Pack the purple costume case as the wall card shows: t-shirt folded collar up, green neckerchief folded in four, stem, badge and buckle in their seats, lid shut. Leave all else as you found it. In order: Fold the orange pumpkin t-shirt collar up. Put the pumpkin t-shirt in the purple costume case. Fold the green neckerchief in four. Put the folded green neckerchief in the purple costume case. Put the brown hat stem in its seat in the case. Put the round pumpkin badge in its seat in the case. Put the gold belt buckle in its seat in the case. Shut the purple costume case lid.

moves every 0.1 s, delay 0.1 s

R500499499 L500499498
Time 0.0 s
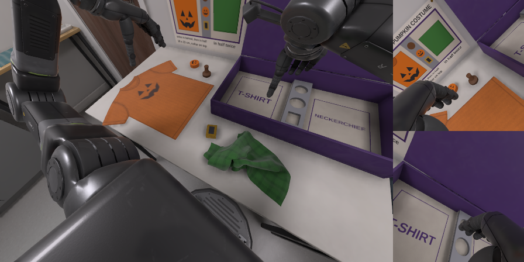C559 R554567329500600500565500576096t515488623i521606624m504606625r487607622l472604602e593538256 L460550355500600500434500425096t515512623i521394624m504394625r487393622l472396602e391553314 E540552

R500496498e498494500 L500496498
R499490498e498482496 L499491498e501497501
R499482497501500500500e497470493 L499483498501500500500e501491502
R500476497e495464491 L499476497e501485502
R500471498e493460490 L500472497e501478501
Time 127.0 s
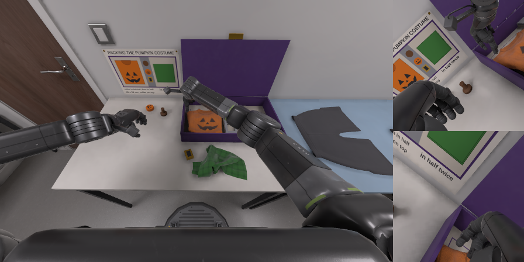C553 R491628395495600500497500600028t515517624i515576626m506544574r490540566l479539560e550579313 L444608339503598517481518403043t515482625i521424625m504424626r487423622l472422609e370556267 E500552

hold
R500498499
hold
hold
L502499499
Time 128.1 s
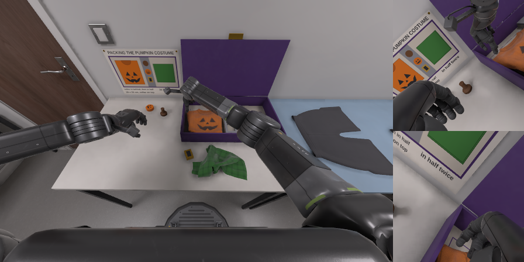C553 R490629394494600500497500600028t515517624i515576626m506544574r490540566l479539560e550579313 L444608339503598517481518403043t515482625i521424625m504424626r487423622l472422609e370556267 E500552

R499515500500500504500e501499501
R499518499500500504500e500500500
R498518499500500504500e499500499
R498518499500500503500e497500498
R498517499500500503500e495500500
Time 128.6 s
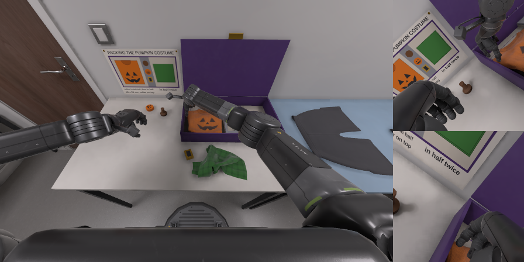C553 R489638395488599500497500600028t515517624i515576626m506544574r490540566l479539560e550579313 L444608339503598517481518403043t515482625i521424625m504424626r487423622l472422609e370556267 E500552

R499513499e495499500
R500509499e496499500
R500504499
hold
hold
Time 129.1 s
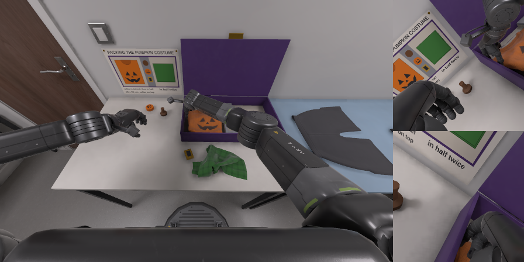C553 R488643395487599500497500600028t515517624i515576626m506544574r490540566l479539560e548578313 L444608339503598517481518403043t515482625i521424625m504424626r487423622l472422609e370556267 E500552

R501499499
hold
R501500499
R501501499
R501503499
R501504499
R501505499500500501500
R501505499
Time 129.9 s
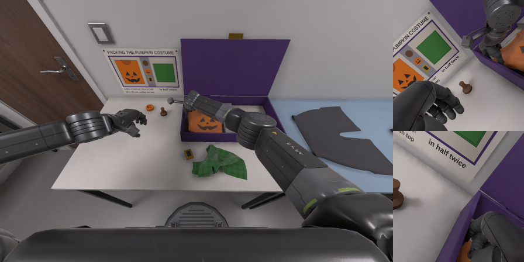C553 R488645395487599500497500600028t515517624i515576626m506544574r490540566l479539560e548579312 L444608339503598517481518403043t515482625i521424625m504424626r487423622l472422609e370556267 E500552

R501505499
R501505499
R501504499
R501502499
R501500499
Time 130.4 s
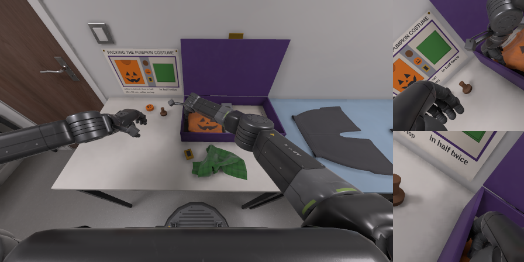C553 R488647395486599499497500600028t515517624i515576626m506544574r490540566l479539560e546581312 L444608339503598517481518403043t515482625i521424625m504424626r487423622l472422609e370556267 E500552

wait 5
R502499499
hold
hold
hold
hold
R503498499500500499500
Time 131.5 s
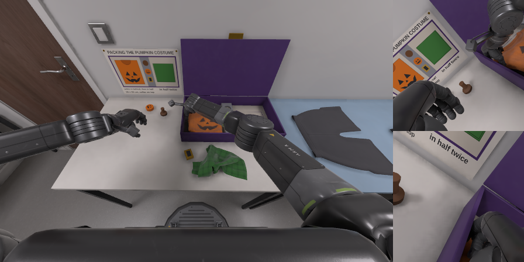C553 R488648395486599499497500600028t515517624i515576626m506544574r490540566l479539560e547581312 L444608339503598517481518403043t515482625i521424625m504424626r487423622l472422609e370556267 E500552

R504498499500500497500
R506498499501500496500
R506499498501500495500
R507499498500500495500
R506498498500501494500
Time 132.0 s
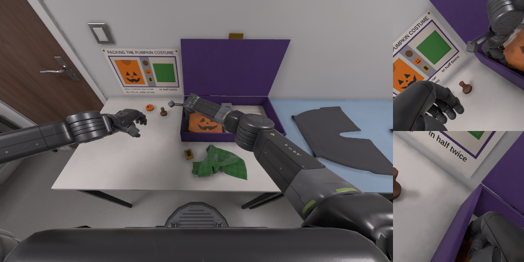C553 R491648394492600500497500600028t515517624i515576626m506544574r490540566l479539560e547580312 L444608339503598517481518403043t515482625i521424625m504424626r487423622l472422609e370556267 E500552

R506498498500501494500
R505498498501500494500
R506499498500500494500
R506499498500500493500
R506498498500500493500
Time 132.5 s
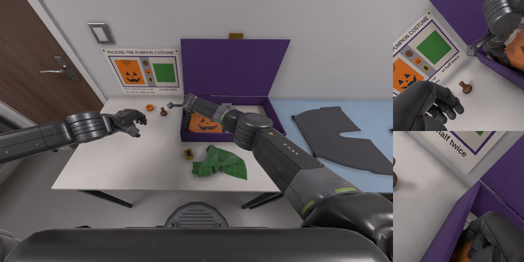C553 R494648394503600500497500600028t515518624i515576626m506544574r490540566l479539560e545579312 L444608339503598517481518403043t515482625i521424625m504424626r487423622l472422609e370556267 E500552

R506498499501500492500
R506499499501500492500
R505499498500500492500
R505499498500500493500
R504499498500500494500
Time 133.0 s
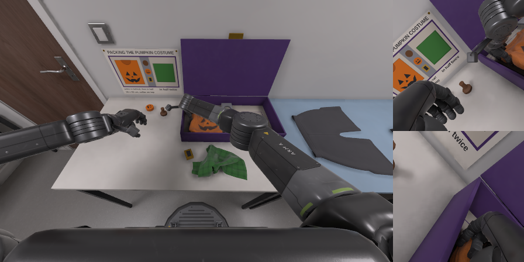C553 R497648394516599500497500600027t515518624i515576626m506544574r490540566l479539560e541578312 L444608339503598517481518403043t515482625i521424625m504424626r487423622l472422609e370556267 E500552

R503499498501500495500
hold
R502499499
hold
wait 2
R497497499499500503500
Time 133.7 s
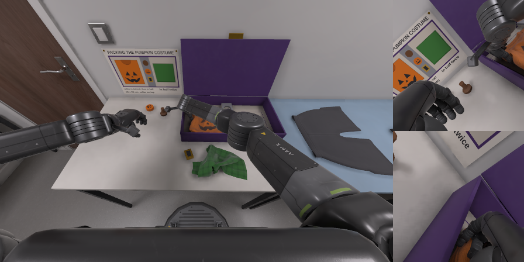C553 R497648394521598501497500600027t515518624i515576626m506544574r490540566l479539560e539578311 L444608339503598517481518403043t515482625i521424625m504424626r487423622l472422609e370556267 E500552

R492495499499500506500
R489491500499499509500
R489488500500499511500
R493480499500500511500
R497474498500500510500e522490508
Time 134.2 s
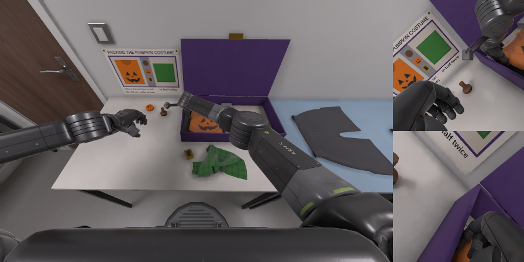C553 R492643394506600500497500600027t515518624i515576626m506544574r490540566l479539560e544577312 L444608339503598517481518403043t515482625i521424625m504424626r487423622l472422609e370556267 E500552

R500468497499500508500
R502467496499500507500
R504469493500499505500
R508471491
R512473487502498501500
